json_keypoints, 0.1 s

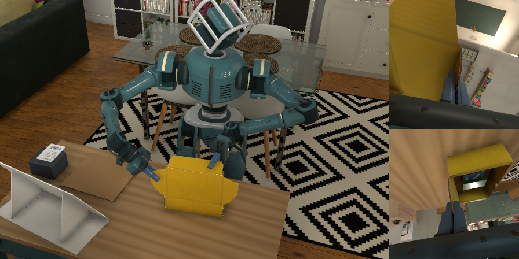R 589 -141 164, 3 70 -71, -100 3 -1, 2. L 565 63 226, 94 -28 -18, 18 0 98, 2. Base. Camera 1765 191 1252, -81 -13 -58, -17 99 1
{"right": {"points": [586.4, -225.7, 249.2, 600.6, -141.6, 164.1, 578.3, -140.9, 163.9]}, "left": {"points": [451.5, 96.7, 247.0, 566.7, 62.9, 237.0, 562.6, 62.8, 214.9]}, "base": [0.0, 0.0, 0.000]}

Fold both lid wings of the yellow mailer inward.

{"right": {"points": [587.3, -226.2, 249.5, 599.5, -142.1, 164.1, 579.5, -141.6, 164.1]}, "left": {"points": [452.6, 98.7, 207.4, 567.5, 66.9, 224.3, 568.7, 66.9, 204.1]}, "base": [0.0, 0.1, 0.000]}
